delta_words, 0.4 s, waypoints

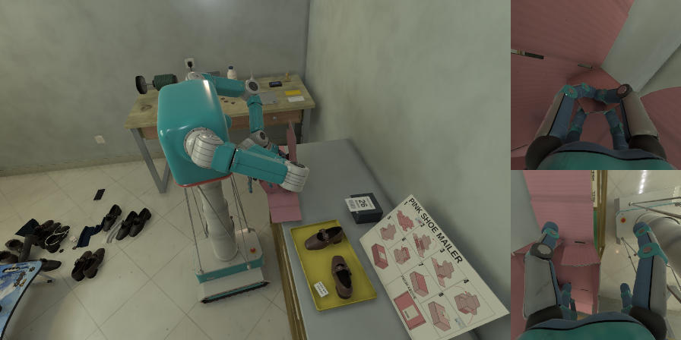R -37 899 911, 22 98 2, -75 15 64, 126, tips 0 -71 124, 71 0 124, 0 70 124, -71 0 124. L 91 961 1135, 60 79 6, 18 -21 96, 0, tips 0 5 117, 8 0 120, 0 -9 121, -9 0 120. Base. Camera 1842, -4 67 74, 100 6 0

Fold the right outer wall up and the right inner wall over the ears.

R right 4 down 34 near 96 tipaway 2 cw 2 tipright 8t500499500i502500499m500502499r498500499 L down 2 tipnear 1 close 1t500481484i466500465m500535463r535500465 B500500500
